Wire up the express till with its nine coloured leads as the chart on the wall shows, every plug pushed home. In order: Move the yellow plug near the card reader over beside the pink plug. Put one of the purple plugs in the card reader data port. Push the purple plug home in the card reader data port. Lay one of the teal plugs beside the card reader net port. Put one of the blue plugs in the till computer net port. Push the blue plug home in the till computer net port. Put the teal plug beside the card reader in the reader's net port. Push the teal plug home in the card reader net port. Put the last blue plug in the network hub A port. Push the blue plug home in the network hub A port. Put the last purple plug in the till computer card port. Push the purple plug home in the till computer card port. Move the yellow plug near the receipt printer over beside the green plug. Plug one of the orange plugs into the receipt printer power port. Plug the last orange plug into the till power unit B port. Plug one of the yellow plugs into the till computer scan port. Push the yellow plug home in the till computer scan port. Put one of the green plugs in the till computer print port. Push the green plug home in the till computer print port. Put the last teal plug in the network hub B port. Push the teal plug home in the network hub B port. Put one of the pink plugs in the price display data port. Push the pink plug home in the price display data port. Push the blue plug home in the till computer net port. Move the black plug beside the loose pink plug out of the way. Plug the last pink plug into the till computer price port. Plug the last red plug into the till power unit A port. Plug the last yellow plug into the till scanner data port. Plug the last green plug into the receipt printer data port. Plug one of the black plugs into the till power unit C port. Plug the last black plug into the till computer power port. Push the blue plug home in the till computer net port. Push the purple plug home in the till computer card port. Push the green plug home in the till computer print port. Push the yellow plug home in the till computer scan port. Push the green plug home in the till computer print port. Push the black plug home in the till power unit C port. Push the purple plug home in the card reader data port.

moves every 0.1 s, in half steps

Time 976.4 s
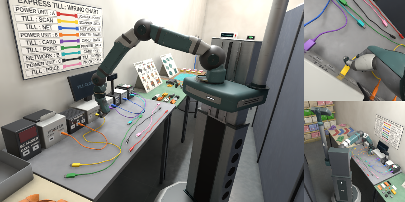C521 R426624505447580527572560464000t554553613i520550622m505537570e491500486

R482500509i499481488
R480498509i499479486
R478498510i497479485
R478498512i497478484
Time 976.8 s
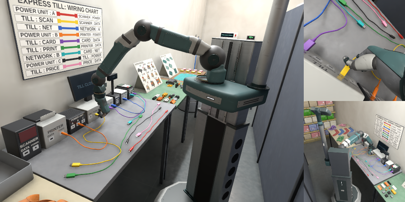C521 R427624505448581527572559464000t554553613i520548621m505537570e491501486

Ri496478483
Ri496478483
R478496512i497478483
R485496508i498479484
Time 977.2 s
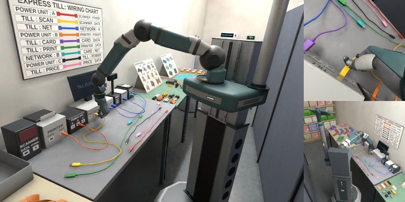C521 R427624505448581527573559464000t554553613i521546620m505537570e491501486

R494498501i499479485
R503500497i500480487
R506498492i500484490
R506488490i500498500
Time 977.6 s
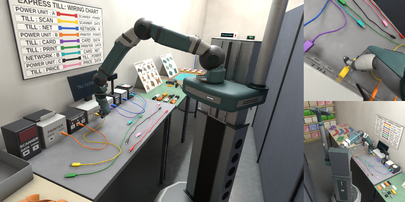C521 R428624504446580527571560464000t554553613i520527608m505537570e491499485

R507478488i500513510
R512462491i500516511
R519456493i501513507
R528460497500504500500
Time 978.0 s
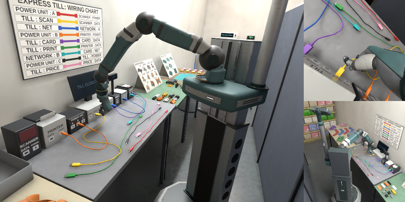C521 R430618502446580527571560465000t554553613i520540618m505537570e494492484

R536470503500510500500i500503501
R544482512500518500500
R554494517500528500500
R566500525500548498500
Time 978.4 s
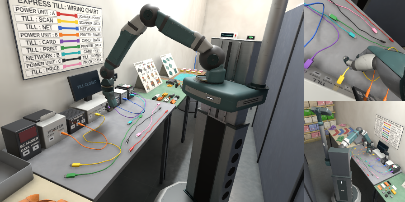C521 R440613504449579534566561455000t554553613i520545619m505537570e498484485

R576500532500568498500
R576500539500580500500
R570502542500586500500
R568506541500586498500
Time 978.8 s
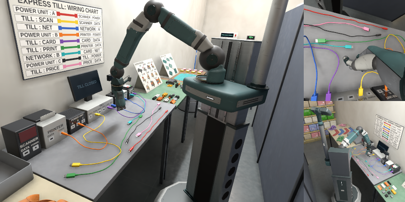C521 R455613511471580553538561430000t554553613i520545619m505537570e502479490

R566510541500584498500
R568520541500578500500
R563526538500570500500
R551524531500554500500
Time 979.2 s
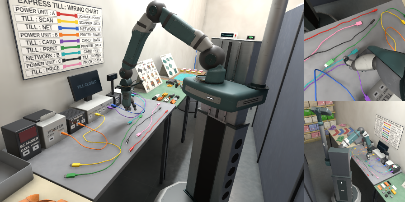C521 R473617521510580559486560421000t554553613i520545619m505537570e505479498

R538518521500538500500
R519510512500520500500
R507504502
hold
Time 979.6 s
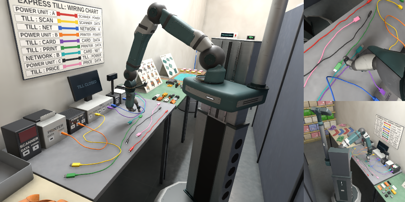C521 R478620524520580557472560425000t554553613i520545619m505537570e506480501

R500500498500500500500
hold
Rt494499502i501508505
Rt500500501
Rt501500500i501508505
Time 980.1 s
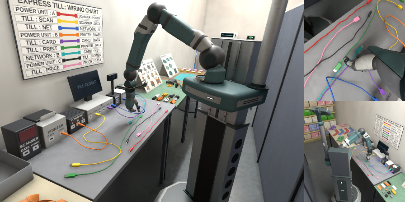C521 R478620524520580557472560425000t551553614i520549622m505537570e506480501

hold
hold
hold
hold
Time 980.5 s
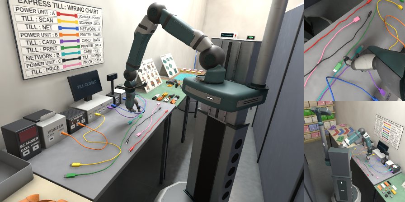C521 R478620524520580557473560425000t554553613i521554625m505537570e506480501

hold
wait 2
R511516493500498500500
R519530487500496500500
R519536487500496500500
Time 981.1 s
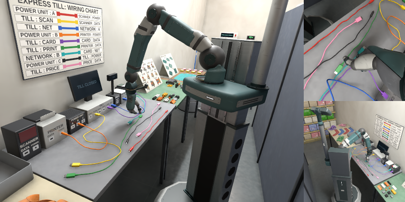C521 R480623523520580557474560425000t554553613i521554625m505537570e505482501

R514534490500496500500
R509530494
R501524498
R495516503
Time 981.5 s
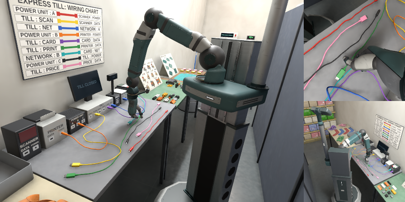C521 R482629521519580557475560424000t554553613i521554625m505537570e502487502

R488508509
R481504515
R474502521
R468500522
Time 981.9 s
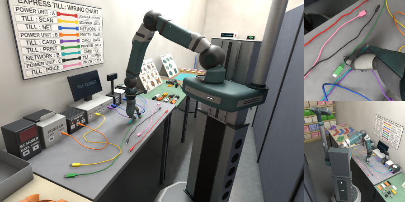C521 R478631524519580557475560424000t554553613i521554625m505537570e501489503

R468500522
R468500522
R470498522
R476496518
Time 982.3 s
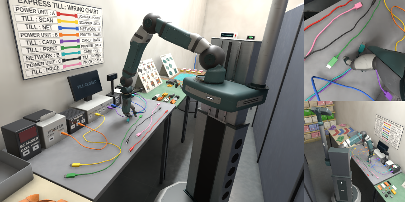C521 R471631529519580557475560424000t554553613i521554625m505537570e501492505

R483492513
R491478506
R499464502
R502458500
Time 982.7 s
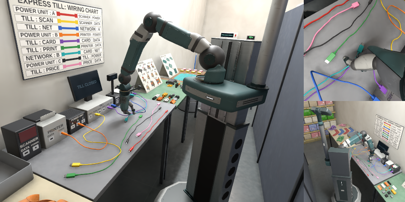C521 R469626531519580557475560424000t554553613i521554625m505537570e502490504

R500460500
R500474500
hold
hold
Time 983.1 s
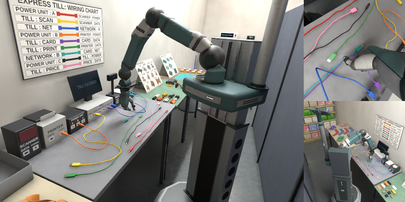C521 R469621531519580557475560424000t554553613i521554625m505537570e504485503

hold
R517498485
R534496471500502500500
R541496465500504500500
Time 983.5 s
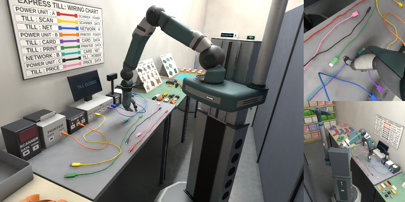C521 R474620527519580557474560424000t554553613i521554625m505537570e505483502

R537496468
R524498482
hold
hold
hold
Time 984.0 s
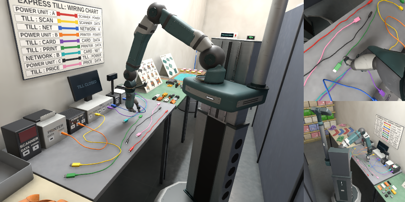C521 R478620524520580557474560425000t554553613i521554625m505537570e506481501

R500500498i499492495
hold
Ri499493495
Ri500497498
hold
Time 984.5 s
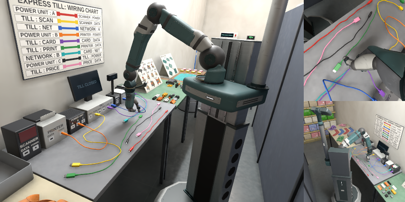C521 R478620523520580557474560425000t554553613i520545620m505537570e506481500

hold
hold
hold
hold
Rt499502499
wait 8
R509516512500502500500
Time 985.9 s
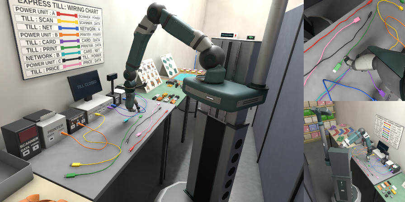C521 R478620524520580557474560425000t553555612i520545620m505537570e506481500

R519532526
R523540533
R522538532
R516536521500500500500
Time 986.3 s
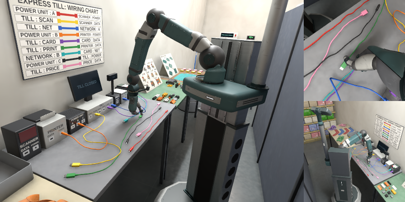C521 R483628530521580557473560425000t553555612i520545620m505537570e505486507

R508532508
R505524503
R504516501
R504508499
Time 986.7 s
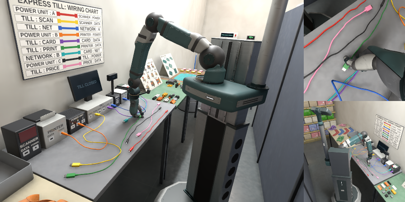C521 R484633531521580556473560425000t553555612i520545619m505537570e504491509

Rt499499500i500501500
Rt499500498
R502502500t500497499i500502501
Rt500496501
R500502500t500497501
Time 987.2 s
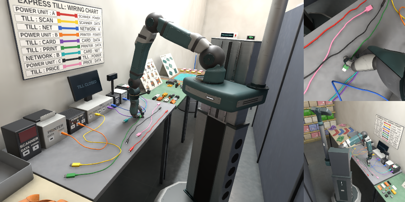C521 R484633531521580556473560425000t553553611i520545620m505537570e504491509

Rt500499500i501502501
R500502500t500503499
Rt499506498
Rt499509497
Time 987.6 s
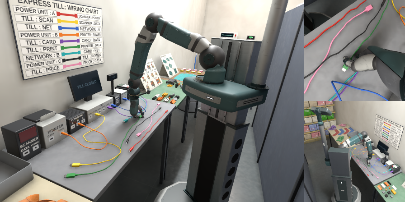C521 R484633531521580557473560425000t553552611i521545619m505537570e503491509

Rt498509497i500504502
Rt499509497
Rt492506500
Rt492502501
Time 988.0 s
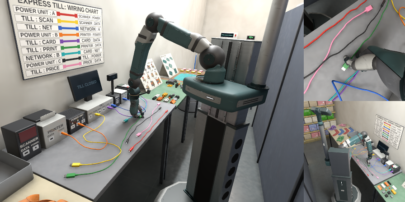C521 R484633531521580556473560425000t554555611i521546620m505537570e504491509

Rt492498503i499501500
Rt494495504i499500500
Rt496495503i500499499
Rt497495503i501498499
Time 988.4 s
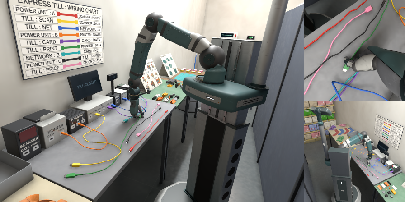C521 R484633530521580556474560425000t550552613i520546620m505537570e503491509

Rt497495502i500498499
Rt497497502i500498500
Rt496500501
Rt495504500i500501501
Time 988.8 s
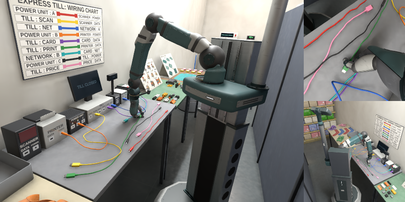C521 R484633530521580556473560425000t550549614i520543619m505537570e503491509

Rt494508499i501502501
Rt494510498i501504502
Rt494510498i501503501
R498502500i501503501
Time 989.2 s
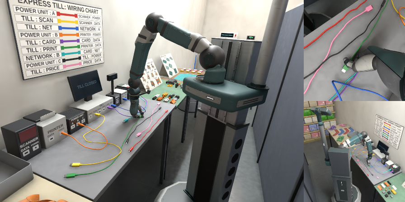C521 R484633531521580556473560425000t550551614i521545620m505537570e504491509

R500494500t495507498i500503500
R500484498
R495480495500502500500i499500499
R489480490500504500500i499497499
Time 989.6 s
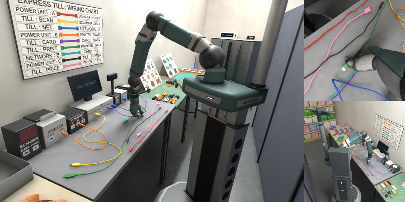C521 R484631530521580556473560425000t549555612i521548620m505537570e504489508

R478488485500506498500
R467496477499510496500
R462500472499512496500
R462500470499512496500
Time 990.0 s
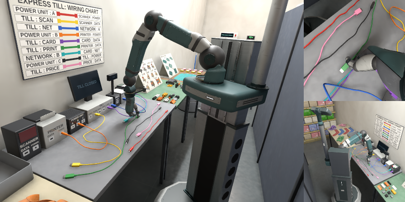C521 R478629526526580554469560426000t545558612i520545619m505537570e502489504

R462500470499512496500
R462502470499512494500
R462502470499512494500
R462500470499512496500
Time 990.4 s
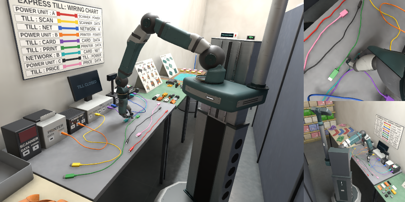C521 R470629519534579551465561429000t545558612i520545619m505537570e498493499

R464500472501512496500
R467502477501510498500
R478508485500506498500
R490512494
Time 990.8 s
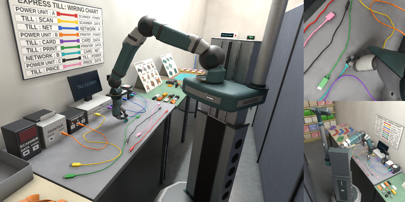C521 R463630514540578548462562431000t545558612i520545619m505537570e495496495

R498508499
hold
hold
R500504500
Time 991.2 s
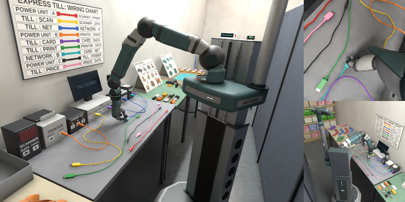C521 R463630514540578548462562431000t545558612i520545619m505537570e495497495

R500508500
R500510500
R500512500
R502512500
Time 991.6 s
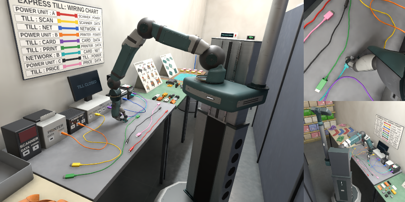C521 R463631514540578548462562431000t547556612i520545619m505537570e494498495

R502514500
Ri500501501
hold
Rt498501500i500503502
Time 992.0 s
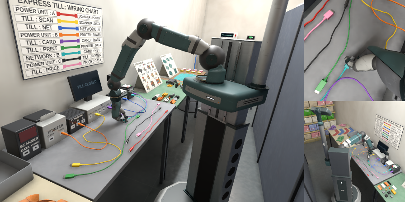C521 R463632514540578548462562431000t549556612i520543619m505537570e494499495

Ri500504502
hold
hold
Rt501502499i500503501
hold
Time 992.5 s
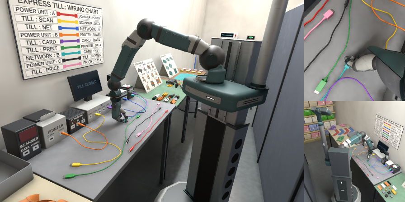C521 R463633514540578548462562431000t550556611i520546620m505537570e494499495

Rt501502499
Rt501501499
Rt502501499i500499500
Ri500498500
